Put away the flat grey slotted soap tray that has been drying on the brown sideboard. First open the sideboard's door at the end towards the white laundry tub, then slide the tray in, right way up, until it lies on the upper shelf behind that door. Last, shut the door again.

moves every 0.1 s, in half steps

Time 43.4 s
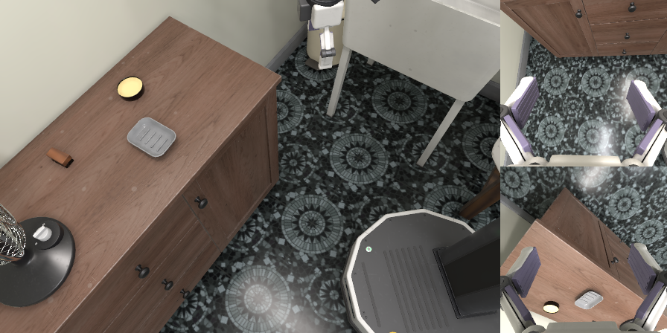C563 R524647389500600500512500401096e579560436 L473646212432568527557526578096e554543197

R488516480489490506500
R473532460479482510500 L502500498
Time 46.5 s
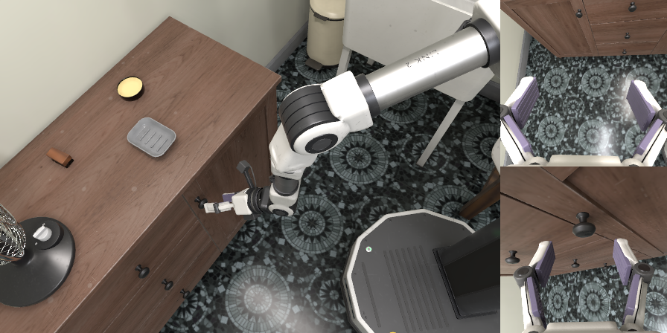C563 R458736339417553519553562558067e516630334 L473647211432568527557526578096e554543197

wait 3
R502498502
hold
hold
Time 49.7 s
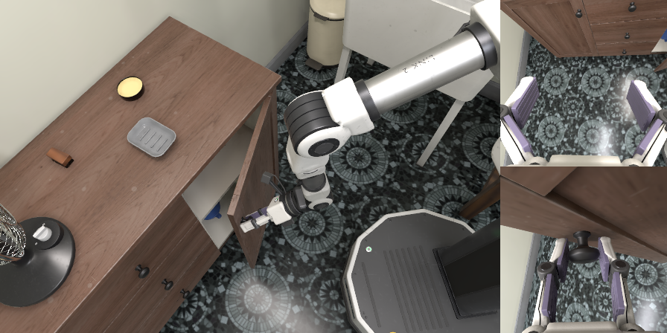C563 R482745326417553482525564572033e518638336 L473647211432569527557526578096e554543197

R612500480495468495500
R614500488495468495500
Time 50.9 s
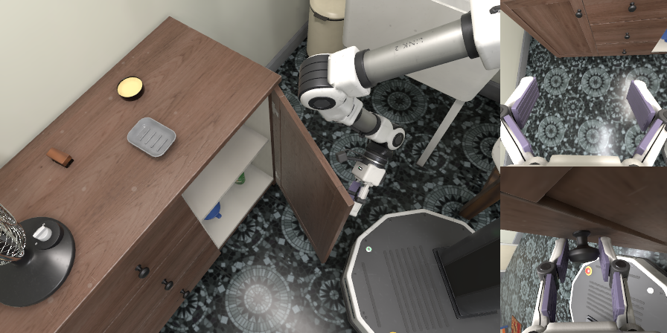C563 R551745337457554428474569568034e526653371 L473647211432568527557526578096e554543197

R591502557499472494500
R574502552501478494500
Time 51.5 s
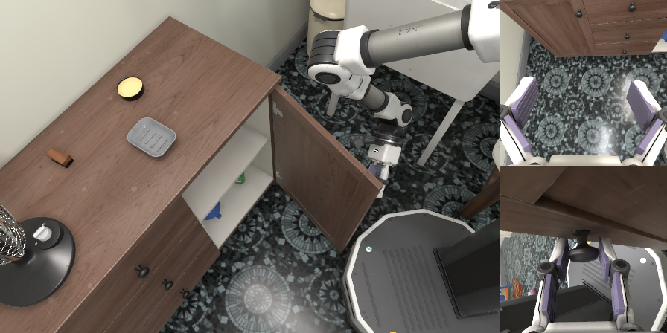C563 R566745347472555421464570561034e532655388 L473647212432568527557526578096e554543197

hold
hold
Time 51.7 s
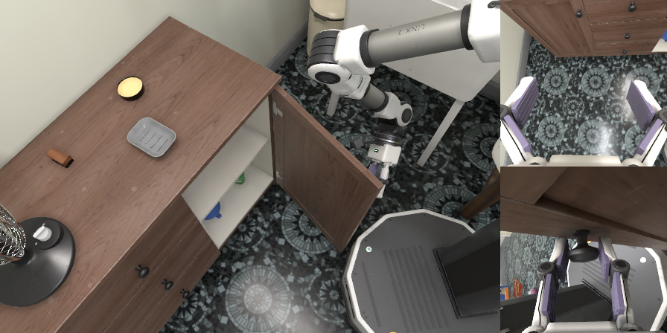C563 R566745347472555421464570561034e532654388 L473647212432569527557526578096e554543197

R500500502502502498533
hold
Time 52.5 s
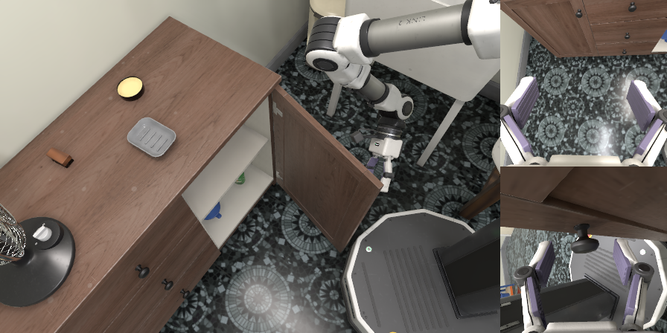C563 R567741351476558422470572563067e532650394 L473647212432568527557526578096e554543197

R515406528496500454500
R516382509494498446500
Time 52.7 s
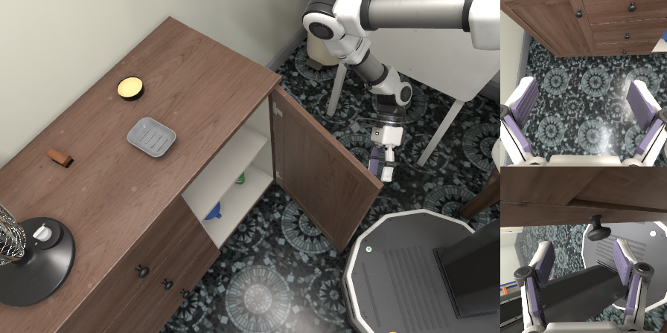C563 R569730354486560421484577562067e532638404 L473647212432569527557526578096e554543197

R512368488492498446500
R499368470494500456500
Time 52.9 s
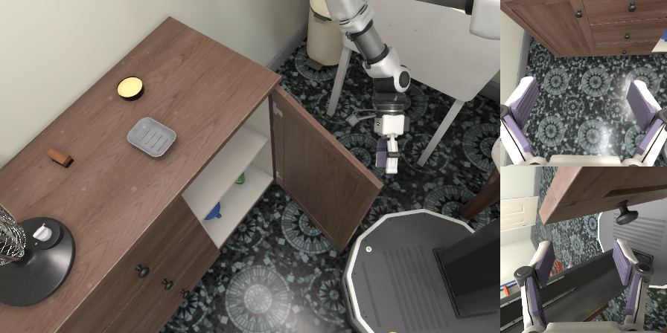C563 R570716352497560420498580560067e535622417 L473647212432569527557526578096e554543197

R481372461496504464504
R452388460495510474500
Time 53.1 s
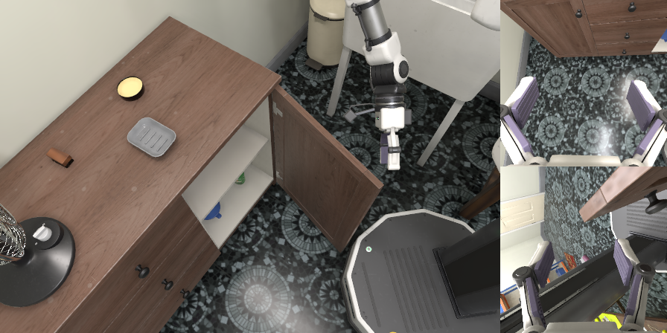C563 R567703348502559420509580559071e542608426 L473647212432568527557526578096e554543197

R421406465495518485510
R393432481499522494500
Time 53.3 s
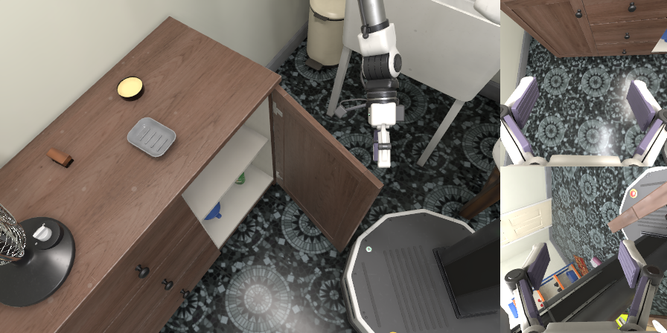C563 R557695345499559419517580558079e546599430 L473646212432568527557526578096e554543197

R375454494502524500506
R367470508505522503500
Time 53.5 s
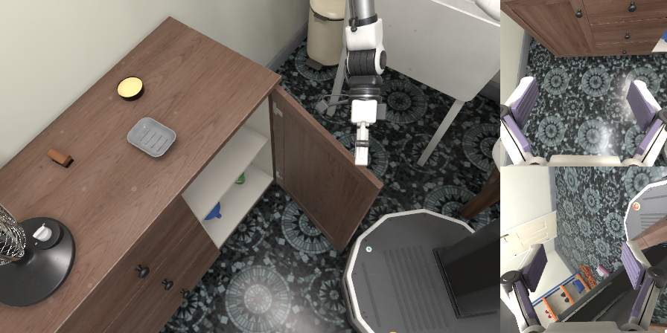C563 R544691345493560420521579558084e545592428 L473647212432569527557526578096e554543197

R365476516505520507504
R365478520508518511500
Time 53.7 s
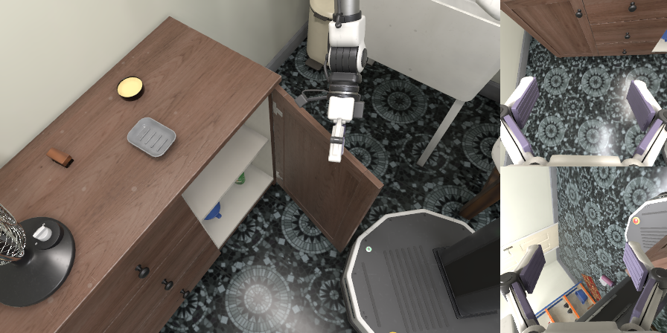C563 R530689347486562423523578558088e541586424 L473647212432569527557526578096e554543197

R366476522510516512504
R366470522510514512500
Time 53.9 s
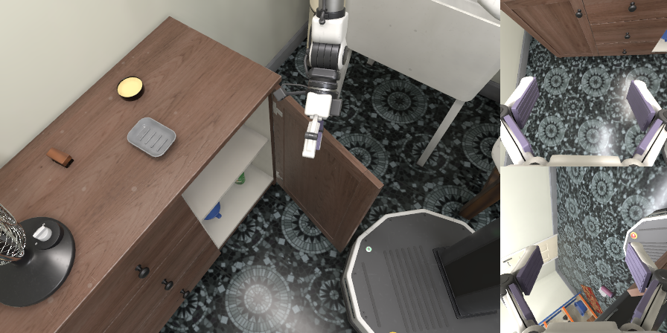C563 R516687349480564426523576560091e538580419 L473647212432569526557527578096e554543197

R366468522513514514504
R365466520515512514500
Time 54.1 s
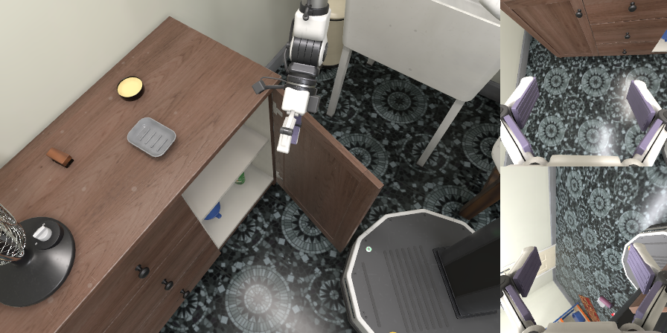C563 R502683351475567430523575563095e535575413 L473647212432569526557527578096e554543197

R365462518519512513500
R367462516522512510500
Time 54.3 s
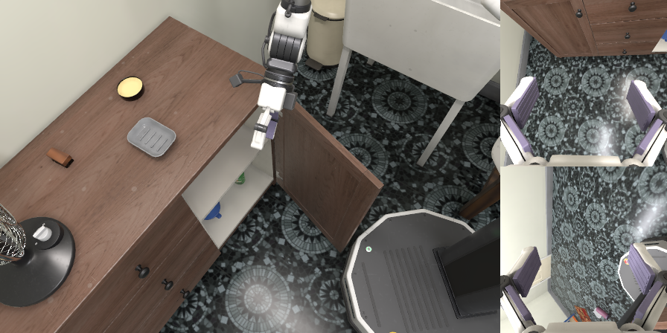C563 R489680353470570435522571567095e531570406 L473647212432569526557527578096e554543197

R367462516526514512500
R365470516532518510500
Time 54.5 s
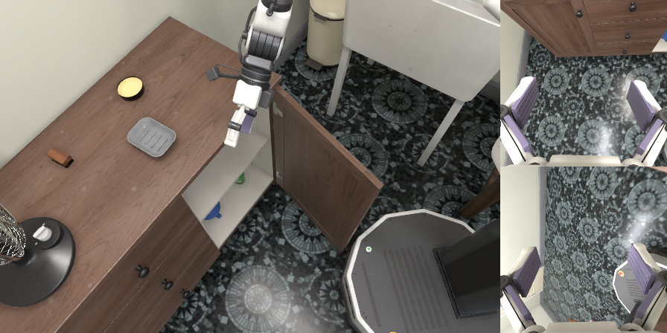C563 R475677355465575444524565572095e528566398 L473647212432569526557527578096e554543197

R365478518540520509500
R374496523550524507500
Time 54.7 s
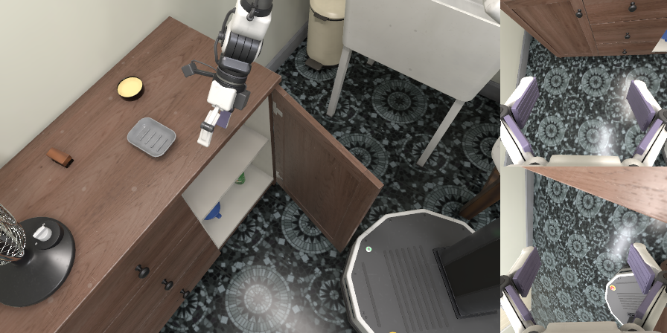C563 R461676357460582458528554579095e524564388 L473647212432569526557527578096e554543197

R385512527556528508500
R398524531559530512500
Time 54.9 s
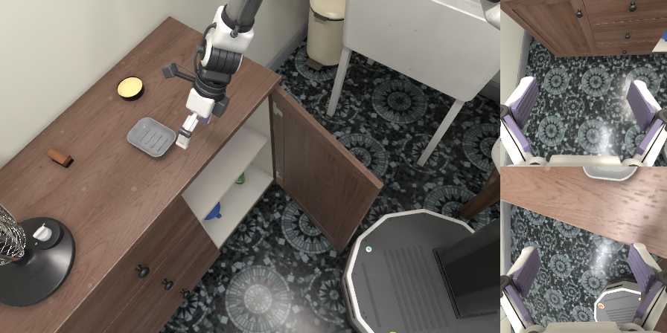C563 R450678360455587479535538586095e520565377 L473647211432569526557526578096e554543197

R412528530558530516500
R430528527555528521500
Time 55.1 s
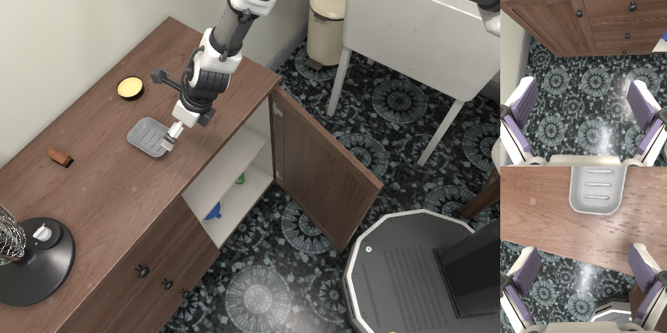C563 R441682363450586502542523588095e516569367 L473647211432569526557526578096e554543197

R441524521551526523500
R448524513548524528500
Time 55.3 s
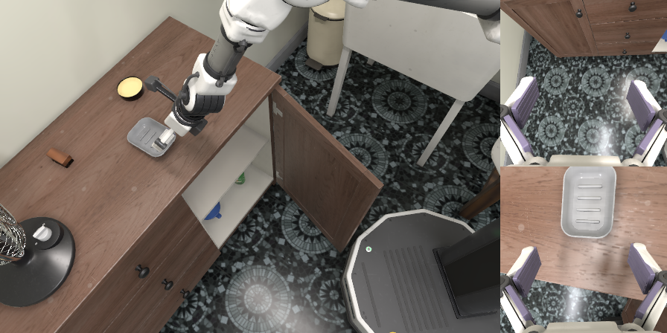C563 R435684366444580520548511587095e514575359 L473647211432569526557526578096e554543197

R455528508544520531500
R464530504535514526500
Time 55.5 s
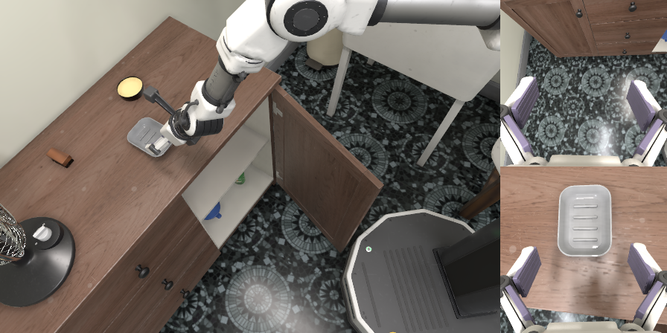C563 R431688367439571535553504585095e511583353 L473647211432569526557526578096e554543197

R474530505526510520500
R487522506514506512500
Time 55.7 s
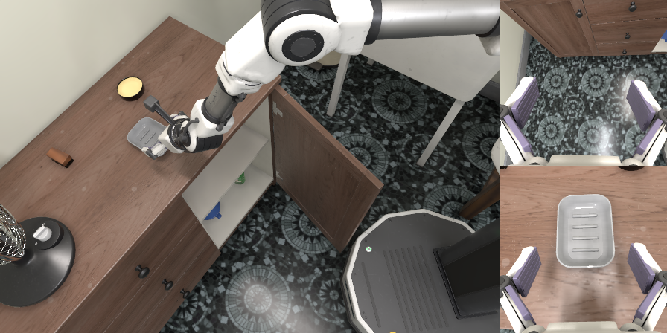C563 R428691367436565542556500583095e510591349 L473647211432569527557526578096e554543197

hold
hold
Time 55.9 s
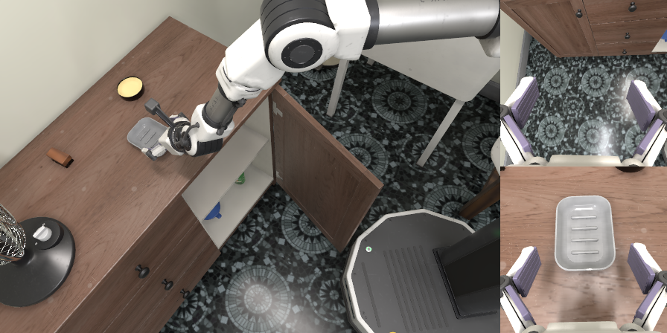C563 R428692368436563543556500583095e510593348 L473647211432569527557526578096e554543197

hold
hold
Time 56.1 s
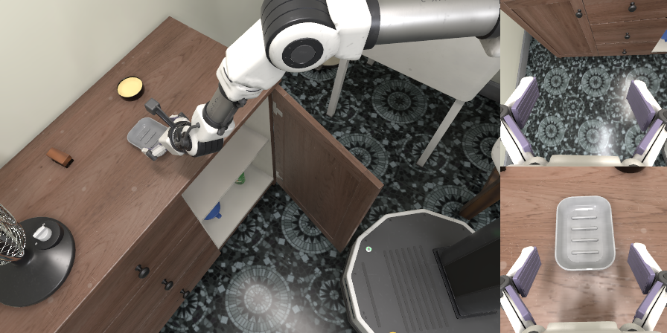C563 R428691367436563543556500583095e510593348 L473647211432568527557526578096e554543197

hold
R500500502
R495510507
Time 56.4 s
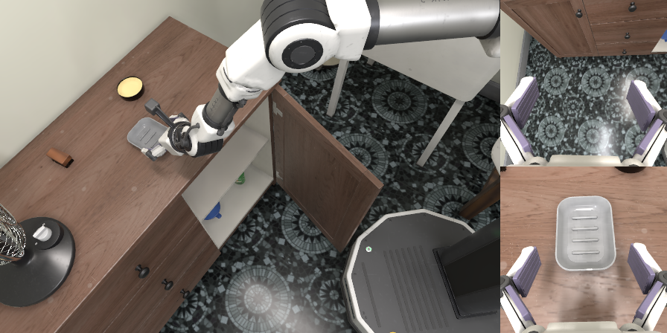C563 R428692367436563543556500583095e510594348 L473647211432568527557526578096e554543197

R488522512
R481534518
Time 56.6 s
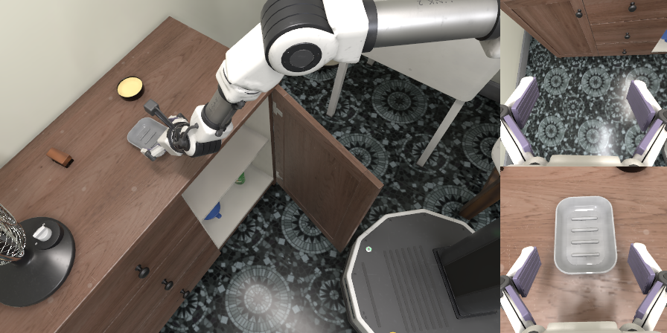C563 R427693368436563543556500583095e510597349 L473647211432568527557526578096e554543197

R477538520500500502500
R477538518
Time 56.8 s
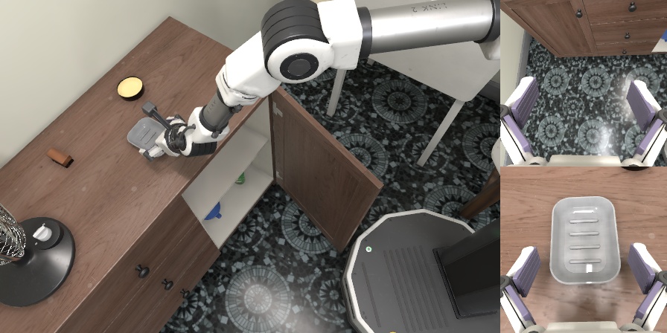C563 R423698371436563544556500583095e510603350 L473647211432568527557526578096e554543197

R480532516
R484526513
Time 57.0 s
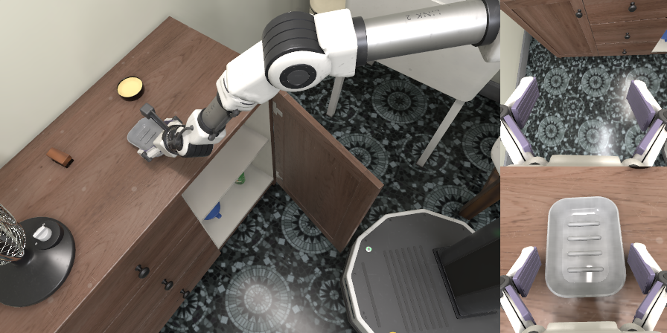C563 R421702372436563544556500583095e510609351 L473647211432569527557526578096e554543197

R488520510
R495512507
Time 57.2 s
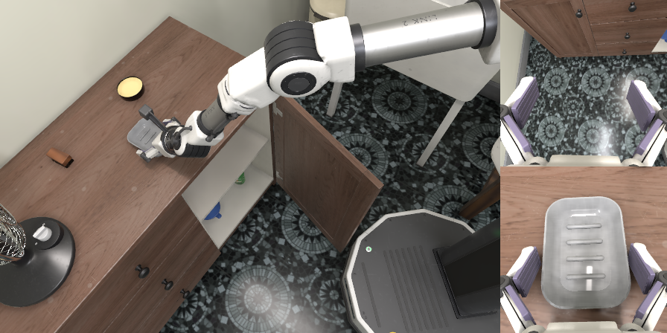C563 R419705373436563544556500583095e510614352 L473647211432568527557526578096e554543197

hold
hold
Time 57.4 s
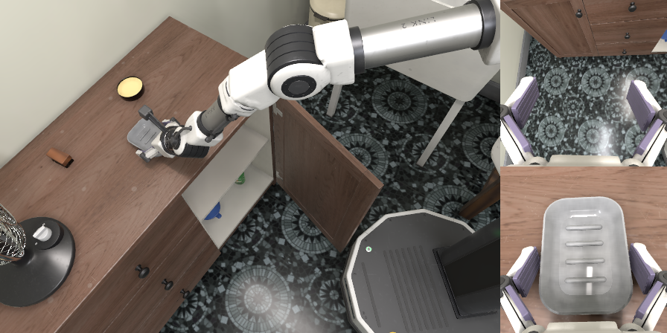C563 R418705374435563544556500583095e510615352 L473647211432569527557526578096e554543197

R504496501500500500460
R504496501500500500460
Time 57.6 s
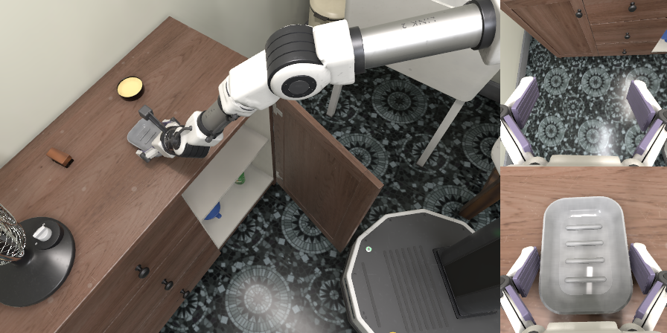C563 R418705374435563544556500583095e510615352 L473647211432568527557526578096e554543197

R504498501500500500460
R506498499500500500490
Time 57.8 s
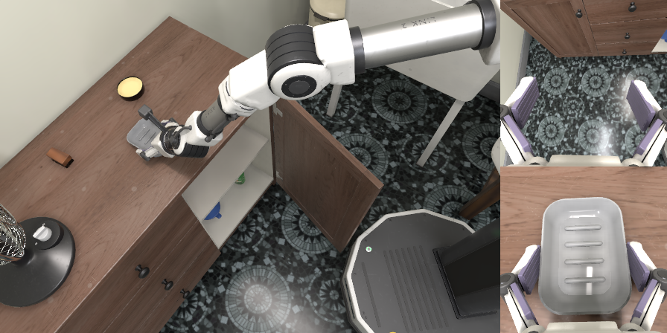C563 R418705374435563544556500583089e510615352 L473647211432568527557526578096e554543197

R506498499500500500490
R506498501500500500490
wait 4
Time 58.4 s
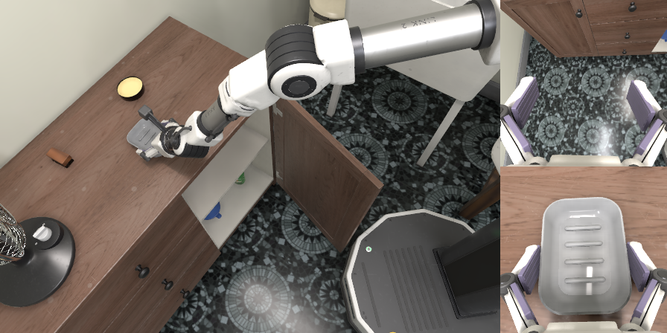C563 R418705374435563544556500583089e510615352 L473647211432568527557526578096e554543197

R508482499
R517462495
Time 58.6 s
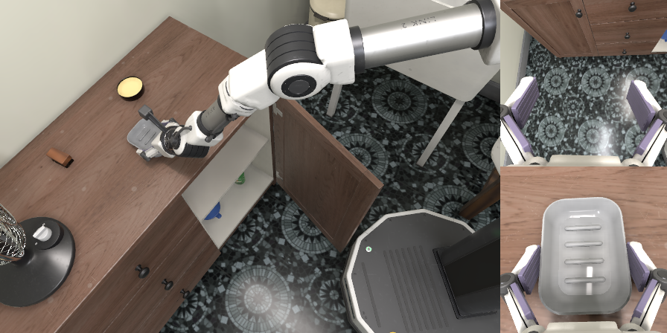C563 R419705374436563544556500583089e510614352 L473647211432569527557526578096e554543197

R540444487502502500500
R569442477502506500500
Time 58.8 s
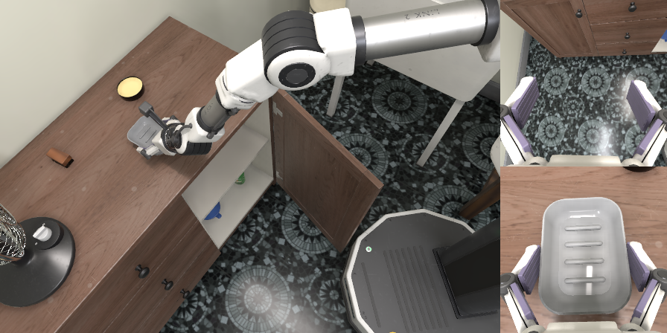C563 R422700372436563544556500583089e510605351 L473647212432569527557526578096e554543197

R594452469
R611468464502504502500
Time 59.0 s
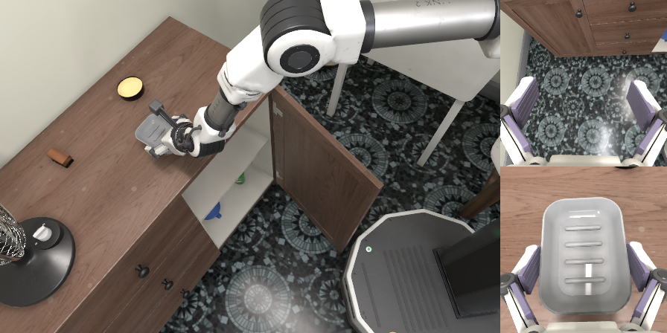C563 R431694369436562545558500582089e510595348 L473647211432569527557526578096e554543197

R619484462502504502500
R620498464502504502500
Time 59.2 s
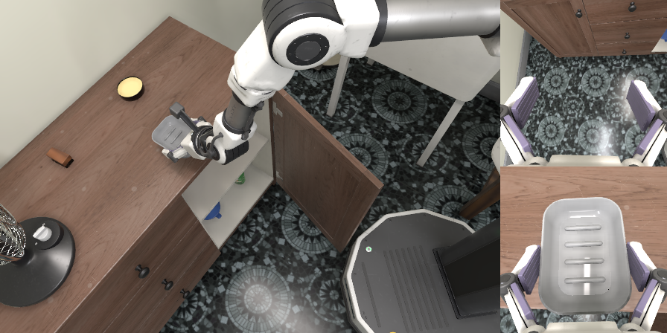C563 R440693366436562546558500581089e511587344 L473647211432569527557526578096e554543197

R620508468502504500500
R621516472504504501500
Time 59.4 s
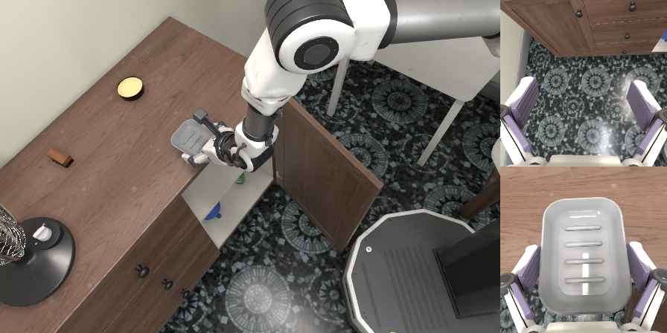C563 R456694361436561547559500581089e513585339 L473647211432569527557526578096e554543197

R622522476504504501500
R619528483502504502500
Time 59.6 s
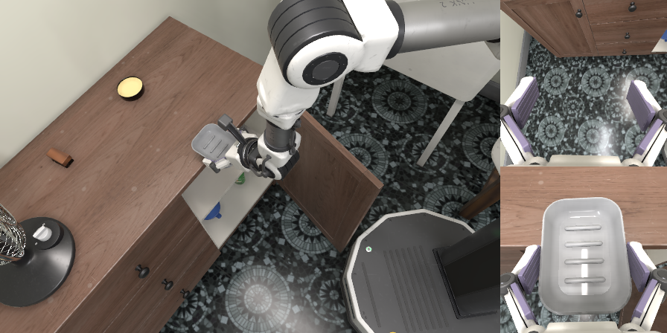C563 R468696359436560548560499580089e514585332 L473647211432569527557526578096e554543197

R611544494500504500500
R601564508
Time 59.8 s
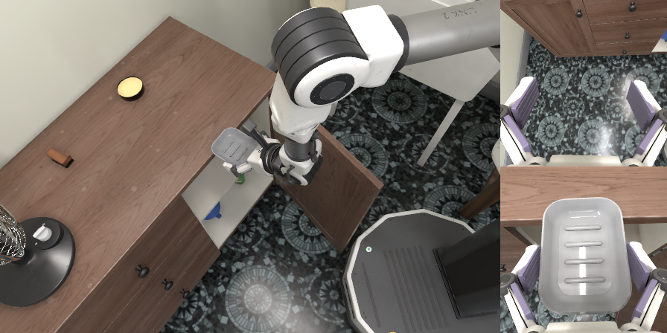C563 R480700358437560549561499579089e514589328 L473647211432568527557526578096e554543197

R582586524498502498500
R562598538495500497500
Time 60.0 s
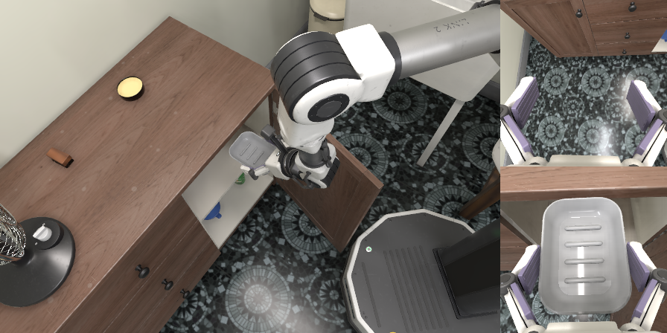C563 R489709359437560549561499579089e513598328 L473647211432568527557526578096e554543197

R545592547495500497500
R535576547497500496500
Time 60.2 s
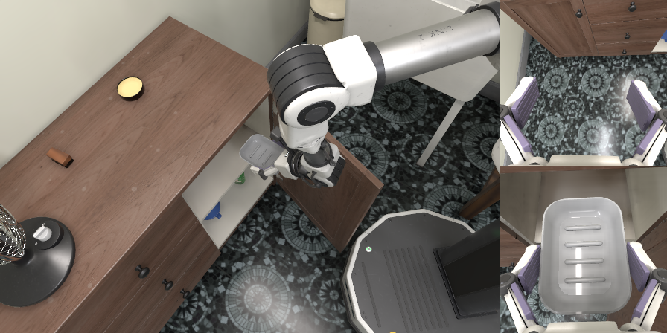C563 R493719364438562548561500579089e512608334 L473647211432568527557526578096e554543197

R525556538
R517534527
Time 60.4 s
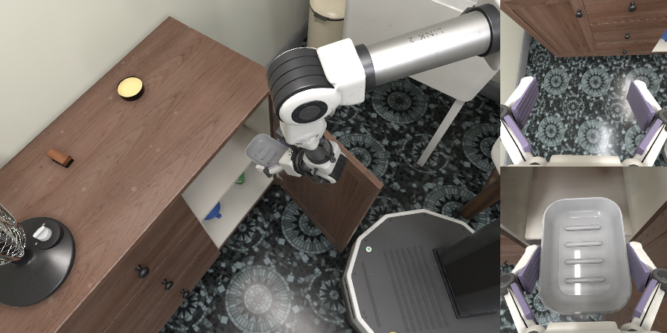C563 R496726369439563548561500579089e512615340 L473647212432568527557526578096e554543197

R509514515
hold
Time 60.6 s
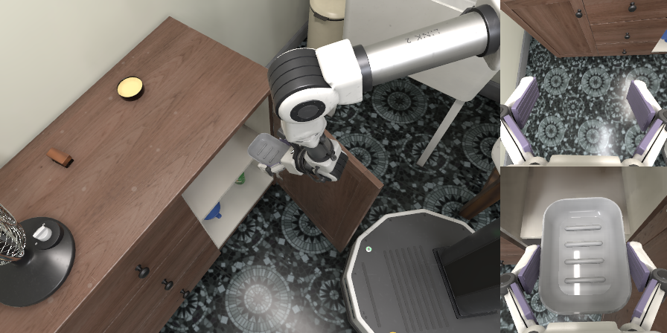C563 R497728370439563548561500579089e512618342 L473647211432568527557526578096e554543197

hold
hold
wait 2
